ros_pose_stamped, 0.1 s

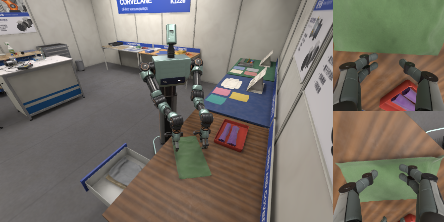R 621 -101 902, 1 0 -100, -99 13 -1, 47, tips 0 -33 145, 12 31 146, -12 31 147. L 640 98 903, 0 0 -100, -99 11 0, 47, tips 0 32 145, 12 -31 147, -12 -31 147. Base. Camera 1360 -323 1716, -82 17 -55, 22 98 -2
right_pose: {position: {x: 0.6208, y: -0.1013, z: 0.9018}, orientation: {x: -0.658, y: 0.753, z: -0.002, w: 0.002}}
right_gripper: {position: 0.0466}
right_thumb: {thumb_x: 0.0000, thumb_y: -0.0326, thumb_z: 0.1453}
right_index: {index_x: 0.0115, index_y: 0.0310, index_z: 0.1463}
right_middle: {middle_x: -0.0115, middle_y: 0.0313, middle_z: 0.1465}
left_pose: {position: {x: 0.6399, y: 0.0977, z: 0.9025}, orientation: {x: -0.669, y: 0.744, z: -0.001, w: 0.002}}
left_gripper: {position: 0.0466}
left_thumb: {thumb_x: 0.0000, thumb_y: 0.0324, thumb_z: 0.1453}
left_index: {index_x: 0.0115, index_y: -0.0312, index_z: 0.1465}
left_middle: {middle_x: -0.0115, middle_y: -0.0313, middle_z: 0.1469}
base: {forward: 0.0000, left: 0.0000, turn_left: 0.000}

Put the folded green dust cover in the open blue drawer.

right_pose: {position: {x: 0.6208, y: -0.1015, z: 0.8806}, orientation: {x: -0.658, y: 0.753, z: -0.002, w: 0.002}}
right_gripper: {position: 0.0465}
right_thumb: {thumb_x: 0.0000, thumb_y: -0.0327, thumb_z: 0.1453}
right_index: {index_x: 0.0115, index_y: 0.0311, index_z: 0.1463}
right_middle: {middle_x: -0.0115, middle_y: 0.0316, middle_z: 0.1464}
left_pose: {position: {x: 0.6393, y: 0.0979, z: 0.8812}, orientation: {x: -0.669, y: 0.744, z: -0.001, w: 0.002}}
left_thumb: {thumb_x: 0.0000, thumb_y: 0.0325, thumb_z: 0.1452}
left_index: {index_x: 0.0115, index_y: -0.0316, index_z: 0.1464}
left_middle: {middle_x: -0.0115, middle_y: -0.0314, middle_z: 0.1469}
base: {forward: 0.0000, left: 0.0001, turn_left: 0.000}
